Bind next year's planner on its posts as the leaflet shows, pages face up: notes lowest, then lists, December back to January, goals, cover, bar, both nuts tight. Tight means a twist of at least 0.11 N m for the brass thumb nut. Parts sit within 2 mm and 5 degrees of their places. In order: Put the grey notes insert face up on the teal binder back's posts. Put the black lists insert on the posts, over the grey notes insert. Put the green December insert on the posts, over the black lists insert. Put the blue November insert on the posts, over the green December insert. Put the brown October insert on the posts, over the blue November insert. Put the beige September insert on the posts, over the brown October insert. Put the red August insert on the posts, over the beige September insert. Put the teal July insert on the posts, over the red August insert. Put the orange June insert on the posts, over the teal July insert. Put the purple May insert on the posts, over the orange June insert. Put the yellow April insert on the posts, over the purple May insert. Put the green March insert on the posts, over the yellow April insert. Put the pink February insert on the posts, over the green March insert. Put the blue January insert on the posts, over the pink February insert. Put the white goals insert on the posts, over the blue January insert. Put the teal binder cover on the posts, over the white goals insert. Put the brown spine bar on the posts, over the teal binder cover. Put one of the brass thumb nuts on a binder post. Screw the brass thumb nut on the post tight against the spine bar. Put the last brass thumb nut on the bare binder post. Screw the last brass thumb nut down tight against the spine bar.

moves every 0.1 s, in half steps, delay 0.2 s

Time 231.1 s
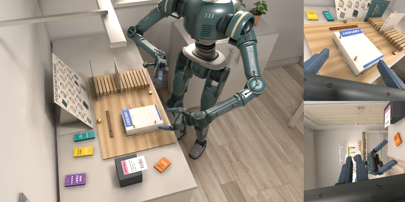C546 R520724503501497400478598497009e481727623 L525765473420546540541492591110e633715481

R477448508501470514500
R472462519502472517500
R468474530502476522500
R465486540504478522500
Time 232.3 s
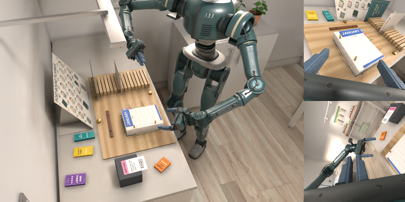C546 R496720532541522411435575488009e472696655 L525765473420546540541492591110e633715481

R441548589508490536500
R441548589509490534500
R441548589507490533500
R438548589507490533500
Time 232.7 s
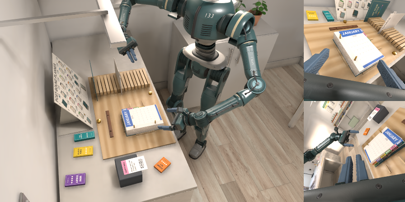C546 R484730551539536416419557486009e477689668 L525765473420546540541492591110e633715481

R438548589506490535500
R438548589506490535500
R441548589509490534500
R438546589509490534500
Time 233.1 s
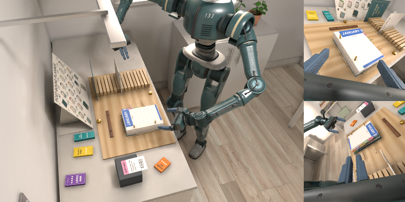C546 R471740570534549420408535482009e482682675 L525765473420546540541492591110e633715481

R438546589507488533500
R438548589507490533500
R441550584505490532500
R448550579501492528500
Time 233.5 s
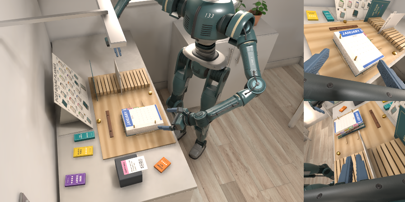C546 R457750588526561425404513477009e485677679 L525765473420546540541492591110e633715481

R466550559496496516500
R482546538493498505500
R493526517
R497508505
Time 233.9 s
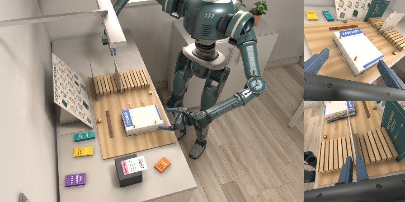C546 R450760601521562425404500473009e484679678 L525765473420546540541492591110e633715481

hold
hold
R501504494
R503510486
R507518474
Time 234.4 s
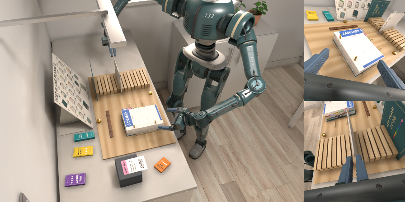C546 R449761602521562424404500473009e484679678 L525765473420546540541492591110e633715481

R510524469
R508522473
R506516481
R504510488
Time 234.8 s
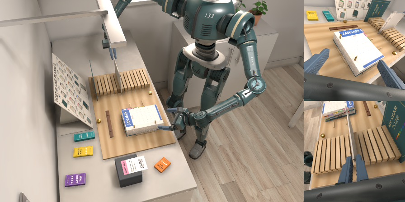C546 R451766597522562424404500473009e482683676 L525765473420546540541492591110e633715481

R502504496
hold
R500500500500500500491
hold
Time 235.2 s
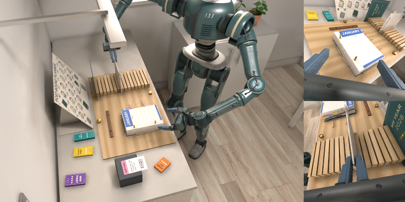C546 R451767595521562424404500473009e482684675 L525765473420546540541492591110e633715481

hold
hold
hold
hold
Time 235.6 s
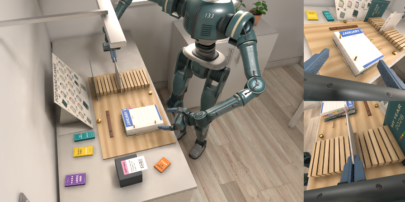C546 R451767595521562424404500473003e482684675 L525765473420546540541492591110e633715481

R499484497496500498500
R501464494492500498500
R503432486488500498500
R506406481484500496500
R505390478481500494500
R505384478479500493500
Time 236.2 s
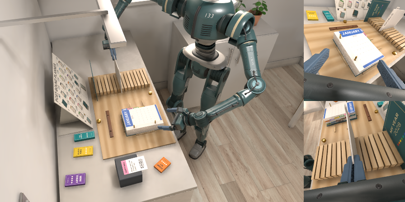C546 R452757593522557421404500473003e484679678 L525765473420546540541492591110e633715481

R505382478479500493500e523476524
R508382477478500495500e524480522
R507384474476500494500
R506388472479500493500
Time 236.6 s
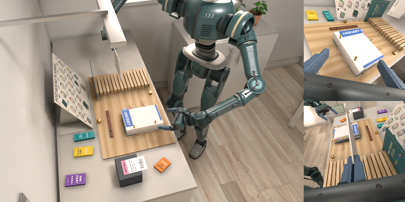C546 R453733588524544413404500473003e489673682 L525765473420546540541492591110e633715481

R505398462481502490500
R507412449483506486500
R507432429485508481500
R508448413488510475500
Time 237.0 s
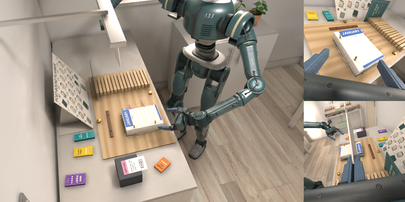C546 R455708580525528407403503475003e490671684 L525765473420546540541492591110e633715481

R507462399490512472500
R508470393491514470500
R508474388491514470500
R506474387491514470500
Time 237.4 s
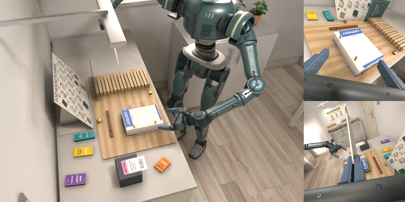C546 R456700562522518404404518481003e483679676 L525765473420546540541492591110e633715481

R506474387491516470500
R506476387492516468500
R510480394492514468500
R511486399491514470500
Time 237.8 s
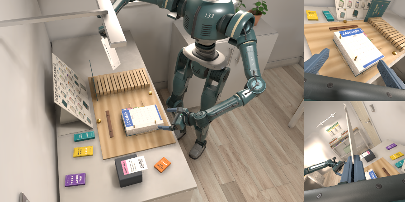C546 R458694539515508401408538489003e474689662 L525765473420546540541492591110e633715481

R514496410491516470500
R519506419493516471500
R524516431493516471500
R530524441494518474500
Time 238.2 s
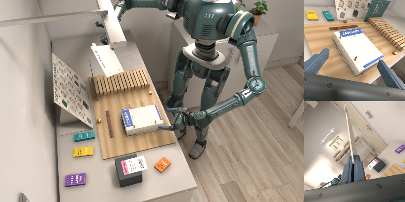C546 R461692518506500400419558495003e469694646 L525765473420546540541492591110e633715481

R536536451494518474500
R539544462494516474500e514568457
R543554471494516474500e524584468
R546562482494518477500
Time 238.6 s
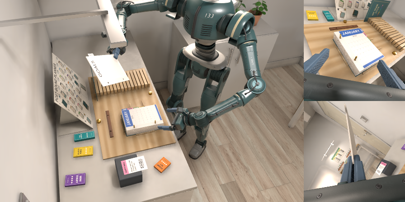C546 R467698506493496400431573502003e469704636 L525765473420546540541492591110e633715481

R553570495494518477500
R557578504494518477500
R559586509494520477500
R561590513496520478500
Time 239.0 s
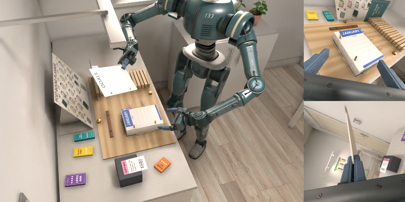C546 R477712504479495402447584507003e478722631 L525765473420546540541492591110e633715481

R562592515496518478500
R562592515494518478500
R562594515494520477500e595570501
R565594515496520478500
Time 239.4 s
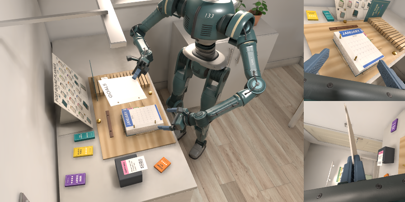C546 R490731506464497407463592511003e496742631 L525765473420546540541492591110e633715481

R565592515496518478500
R564594516496518478500
R561592517496518478500
R559590513495518479500
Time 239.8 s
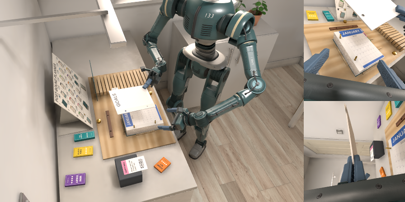C546 R503750510451501413481597512003e516752631 L525765473420546540541492591110e633715481

R545582506497514485500
R530568498499508490500
R513550493
R502532492499502497500
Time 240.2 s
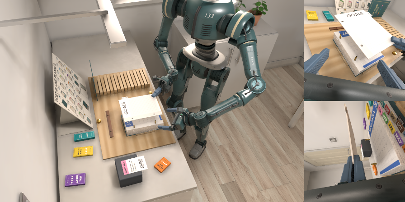C546 R514768512441506419495599511003e529756629 L525765473420546540541492591110e633715481

R498514495
hold
R499500502
hold
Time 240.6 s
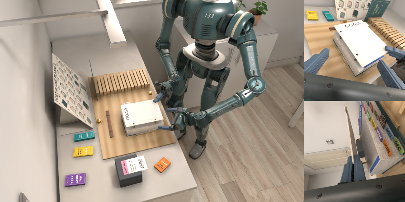C546 R515774511441507420497599510003e530756627 L525765473420546540541492591110e633715481

hold
R500500500
R500504500
R500508500500498500500
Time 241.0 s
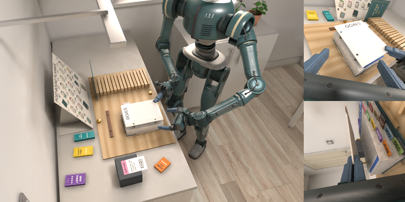C546 R515774511441507420498599511003e530756627 L525765473420546540541492591110e633715481

R501508498
R498510499
R500510500
R500512500
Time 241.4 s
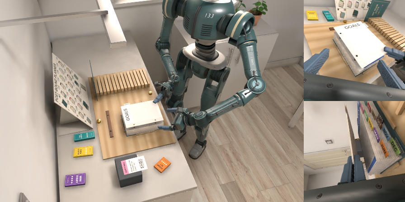C546 R514776511441507419498599511003e530756627 L525765473420546540541492591110e633715481

R500510500
R500506500
hold
hold
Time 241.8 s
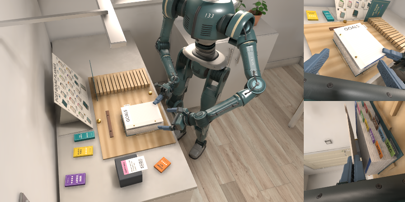C546 R514778511441507419498599511003e530756626 L525765473420546540541492591110e633715481

hold
R501504498504500502500
R501508498507500504513
hold
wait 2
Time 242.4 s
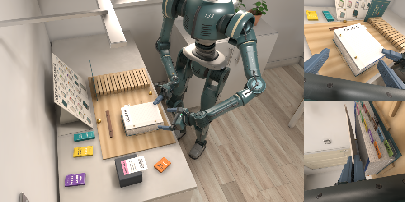C546 R515779511441509420496599514009e530756626 L525765473420546540541492591110e633715481

hold
hold
hold
Re492498498
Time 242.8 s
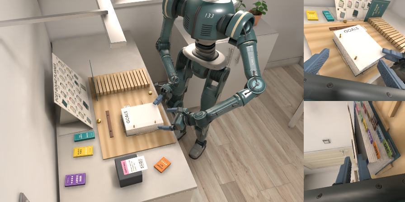C546 R515779510441509420496599514016e530756626 L525765473420546540541492591110e633715481

Re477496492
Re462492486
Re457490483
Re456488481
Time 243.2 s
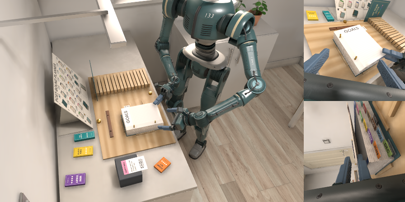C546 R515779510441509420496599514016e526755625 L525765473420546540541492591110e633715481

R505498507e465490490
R517496523e485496510
R530496541e502502530
R542494557e510504544
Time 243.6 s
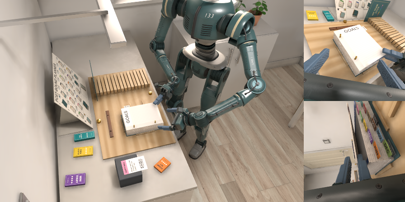C546 R515779511441509420496599514016e519753623 L525765473420546540541492591110e633715481

R538486548500498500500e506502540
R519478519500494500500
R499458488499486502500
R490432467498476504500
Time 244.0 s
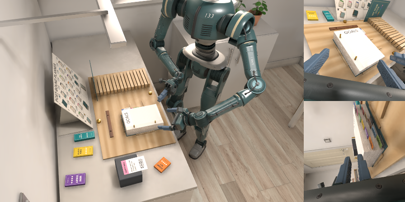C546 R523777521442509419496599514016e520754631 L525765473420546540541492591110e633715481

R488412459497468505508
R487402457497462505500e421462494
R487398457497460505500e414454487
R487396457497462505500e415448481
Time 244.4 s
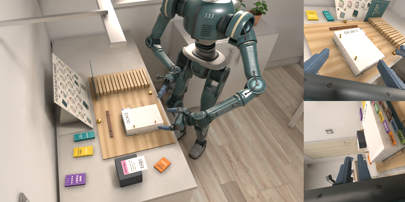C546 R521762515458507410491599512023e507749631 L525765473420546540541492591110e633715481

R488398459496462507500e418442479
R486402463496462507500e418432479
R482410470499464506500e421424482
R477420479500466509500e426418490
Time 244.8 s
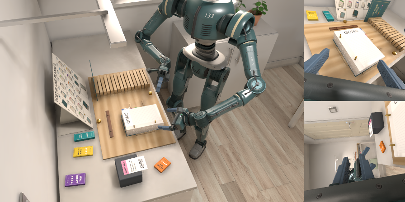C546 R519741506485504401484599506024e489736626 L525765473420546540541492591110e633715481

R472432489501468512500
R465444497502470513500
R459456508503472515500
R454466518504474518500
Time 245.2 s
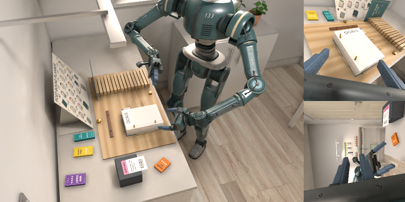C546 R513725502509503400476597501024e475719626 L525765473420546540541492591110e633715481

R449478527505476521500
R443488535504478522500
R438500544505480525500
R433512552505482528500
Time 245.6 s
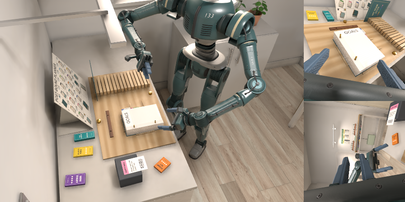C546 R503718506526509404463593498024e469704633 L525765473420546540541492591110e633715481

R428520561506484531500
R423528567508486532500
R419534570507488533500
R418536572507488533500
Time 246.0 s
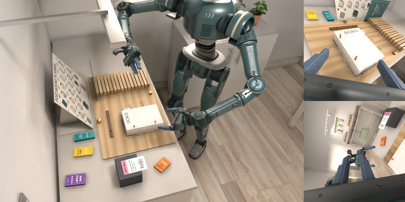C546 R489721518535519408445583496024e469697644 L525765473420546540541492591110e633715481

R420536573508488532500
R420536573508488532500
R418536572505488532500
R417536573505486532500
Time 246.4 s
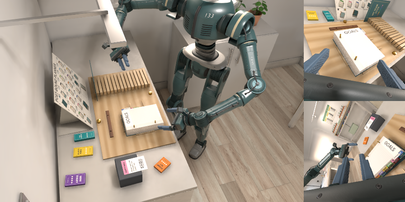C546 R472728533537532413427568494024e471694653 L525765473420546540541492591110e633715481

R417534573508486532500
R418534572508488532500
R418534572507488533500
R417536573507488533500
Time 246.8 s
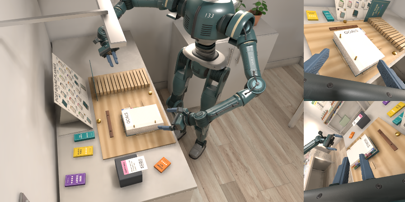C546 R454736549536544418414549489024e472693657 L525765473420546540541492591110e633715481

R417536573507488533500
R417534573508488532500
R415534572508488532500e492498485
R416534571507488533500
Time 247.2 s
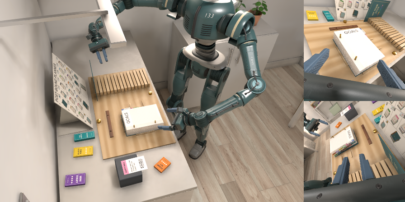C546 R437743564530556423405528483024e472693657 L525765473420546540541492591110e633715481

R419534570505488532500
R425536571502490526500
R442538566495494518500
R463538555489498508500
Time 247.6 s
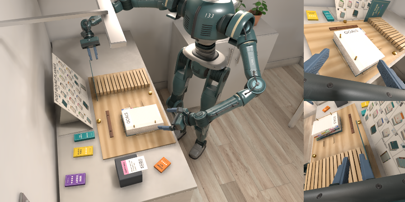C546 R419750579523565428403507475024e471695652 L525765473420546540541492591110e633715481

R482528538488500501500
R493514517
hold
hold
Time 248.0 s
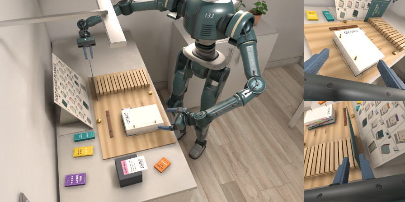C546 R412757589521561424404500473024e470700647 L525765473420546540541492591110e633715481

R502506492
R503512486
R507520474
R508524468
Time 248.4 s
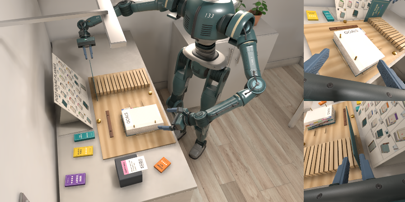C546 R412758589521561424404500473024e470700647 L525765473420546540541492591110e633715481

R507522470
R504516480
R503508490
hold
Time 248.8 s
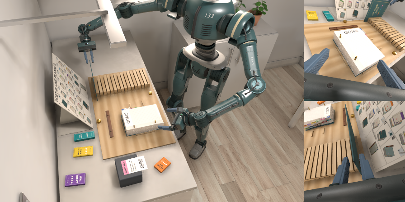C546 R414762583521561424404500473024e470703644 L525765473420546540541492591110e633715481

R500500500
R500500500500500500476
hold
hold
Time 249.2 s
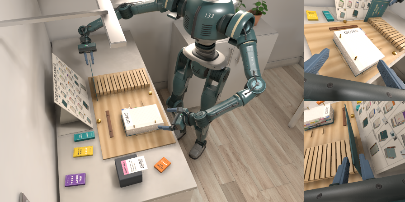C546 R414763582521561424404500473023e470703644 L525765473420546540541492591110e633715481

hold
hold
hold
hold
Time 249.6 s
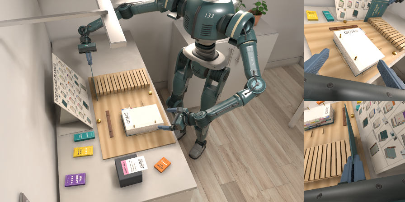C546 R414763582521561424404500473002e470703644 L525765473420546540541492591110e633715481

hold
R499486497497500501500
R501464494494500499500
R502432488488500496500
R505406482484500496500
R506390481482500495500
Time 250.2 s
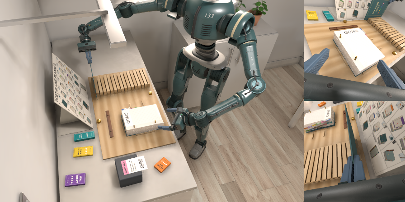C546 R414756581522558421404500473002e470700647 L525765473420546540541492591110e633715481

R506384481481500494500
R505382478478500495500
R507382479478500495500
R508386477481500494500
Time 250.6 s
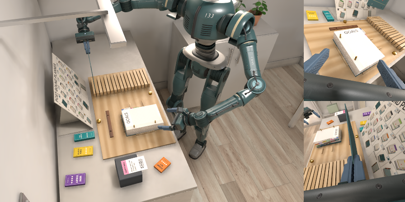C546 R415732576523546414404500474002e471694653 L525765473420546540541492591110e633715481

R510392473481502492500
R519406460482504488500e502478513
R529420447482508483500
R539440432484512480500
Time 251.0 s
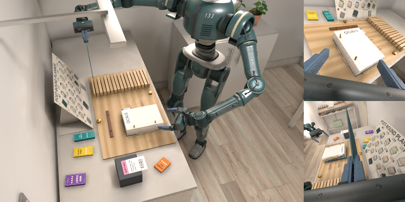C546 R418709570525533409403502475002e471689656 L525765473420546540541492591110e633715481

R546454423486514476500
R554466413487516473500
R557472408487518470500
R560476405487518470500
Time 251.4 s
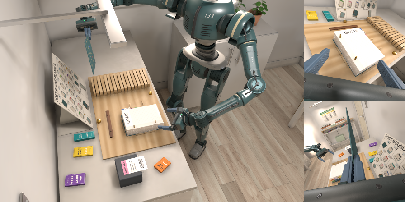C546 R428699554519520404403517484002e472688659 L525765473420546540541492591110e633715481

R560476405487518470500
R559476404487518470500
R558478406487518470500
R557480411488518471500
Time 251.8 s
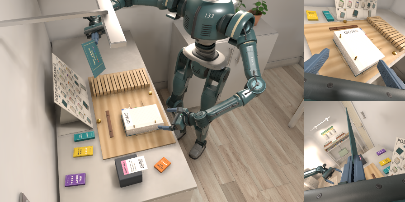C546 R440694535509507401407537494002e471691656 L525765473420546540541492591110e633715481

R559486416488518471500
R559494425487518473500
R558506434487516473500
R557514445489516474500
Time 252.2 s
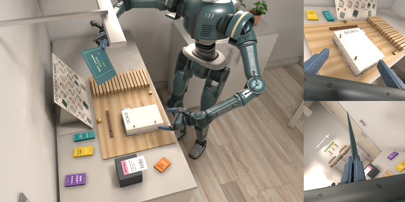C546 R452691517496499400417556502002e468693646 L525765473420546540541492591110e633715481

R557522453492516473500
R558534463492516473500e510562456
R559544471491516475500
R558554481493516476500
